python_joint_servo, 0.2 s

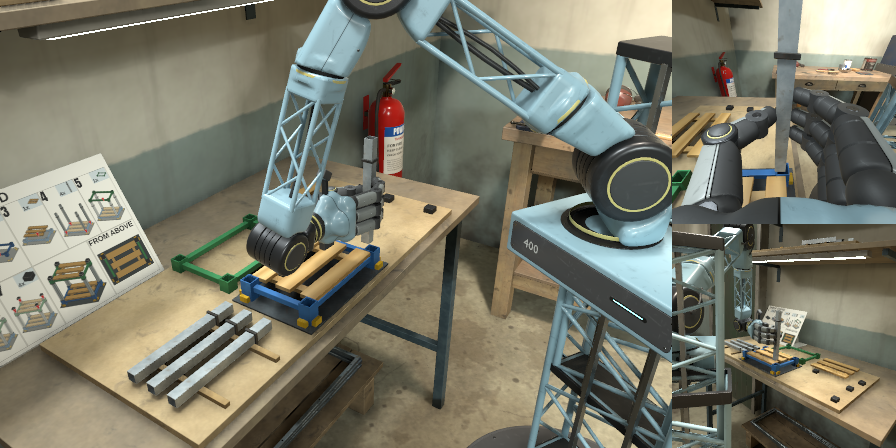R joints 31 49 7 115 -57 102 -99, 337 -376 208, -87 -48 -3, -48 88 -1, 14, tips 0 -20 175, 30 17 177, 0 17 177, -30 17 178. Torso joints 565. Base. Camera 831 584 718, -36 -81 -47, -91 41 -2
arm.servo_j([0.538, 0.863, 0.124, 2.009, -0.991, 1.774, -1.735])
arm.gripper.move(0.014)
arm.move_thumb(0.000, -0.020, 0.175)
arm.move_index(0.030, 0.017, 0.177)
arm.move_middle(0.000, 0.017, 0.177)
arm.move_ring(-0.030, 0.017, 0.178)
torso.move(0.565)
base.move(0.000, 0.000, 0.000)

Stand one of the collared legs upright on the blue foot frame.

arm.servo_j([0.501, 0.886, 0.070, 2.011, -0.993, 1.754, -1.737])
arm.gripper.move(0.000)
arm.move_thumb(0.000, 0.002, 0.165)
arm.move_index(0.030, 0.003, 0.172)
arm.move_middle(0.000, 0.003, 0.172)
arm.move_ring(-0.030, 0.002, 0.172)
